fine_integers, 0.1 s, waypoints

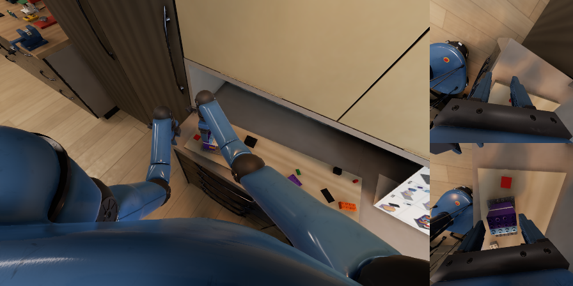R 554 164 894, 1 0 -100, 100 -2 1, 73. L 517 333 824, 8 -2 -100, 100 0 8, 41. Base. Camera 96 16 1596, 50 12 -86, 23 -97 0
55436,16411,89446,22421,21926,143,7331,51741,33253,82358,21750,21688,652,4133,0,0,0

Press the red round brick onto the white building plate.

54365,9378,90843,20168,23464,727,3331,51725,33178,82306,21646,21772,699,4133,5,64,2
